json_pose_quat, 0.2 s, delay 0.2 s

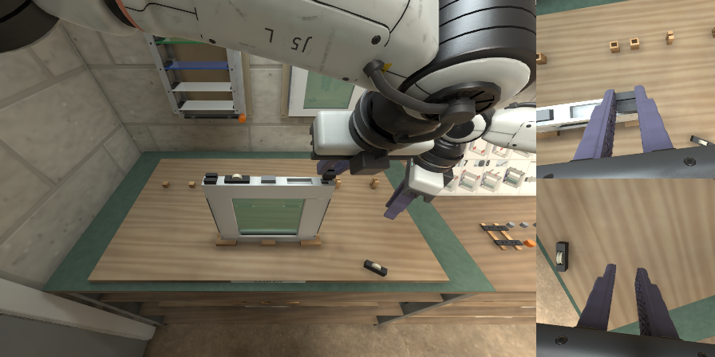R 440 -329 150, 1 0 -100, 86 -51 1, 25. L 426 -124 314, 52 -1 -85, -1 -100 0, 23. Base. Head 0 46. Camera 151 0 568, 70 0 -72, -1 -100 0
{"right": {"position": [0.440, -0.329, 0.150], "rotation": [0.002, 0.869, 0.496, 0.003], "gripper": 0.025}, "left": {"position": [0.426, -0.124, 0.314], "rotation": [0.002, 0.962, -0.005, 0.273], "gripper": 0.023}, "base": [0.000, 0.000, 0.000], "head": [-0.006, 0.800]}

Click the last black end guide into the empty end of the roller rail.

{"left": {"position": [0.425, -0.123, 0.304], "rotation": [0.003, 0.963, -0.009, 0.268], "gripper": 0.000}}
